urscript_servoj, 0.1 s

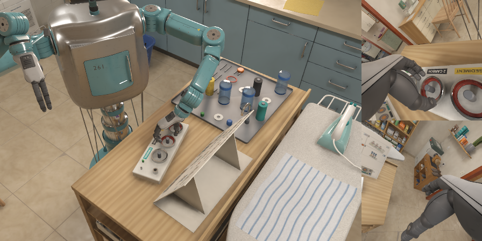R joints 107 53 -52 109 81 -111 49, 443 -273 443, 0 0 -100, 100 0 0, 96, tips 15 -12 123, 21 106 124, 4 106 125. L joints 90 42 -106 93 118 -46 -59, 458 128 70, 1 0 -100, 6 100 0, 57, tips 15 -11 124, 24 -82 125, 7 -83 125. Torso joints 365. Base. Camera 1342 -221 1142, -63 29 -72, 43 90 0
servoj([1.8654, 0.9198, -0.9011, 1.8946, 1.4125, -1.9425, 0.8557]) # right
rq_move(0) # right
set_thumb([0.015, -0.012, 0.123]) # right
set_index([0.021, 0.106, 0.124]) # right
set_middle([0.004, 0.106, 0.125]) # right
servoj([1.5732, 0.7293, -1.8487, 1.6146, 2.0597, -0.8086, -1.0321]) # left
rq_move(105) # left
set_thumb([0.015, -0.011, 0.124]) # left
set_index([0.024, -0.082, 0.125]) # left
set_middle([0.007, -0.083, 0.125]) # left
set_torso([0.365])
set_base([0.000, 0.000, 0.0000])

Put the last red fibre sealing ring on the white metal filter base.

servoj([1.8657, 0.9196, -0.9009, 1.8962, 1.4130, -1.9433, 0.8573]) # right
servoj([1.6414, 0.8740, -1.8940, 1.7931, 1.9960, -0.7381, -0.8722]) # left
rq_move(104) # left
set_thumb([0.016, -0.011, 0.124]) # left
set_base([0.000, 0.000, 0.0001])
